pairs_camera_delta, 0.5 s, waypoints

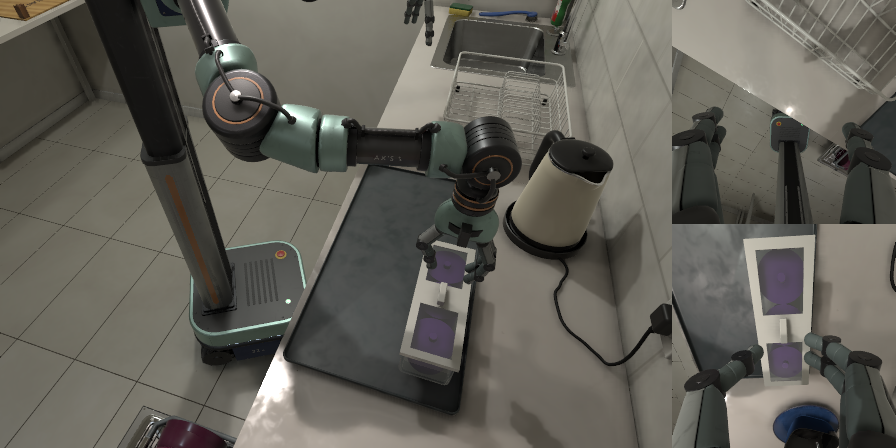R 193 71 695, 0 69 73, 95 23 -22, 45, tips 0 -32 146, 12 30 147, -12 30 147. L 232 -542 1151, 0 68 73, 21 71 -67, 126, tips 0 75 145, 12 -74 147, -12 -74 147. Base. Camera 726, 0 -69 -73

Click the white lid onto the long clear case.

done
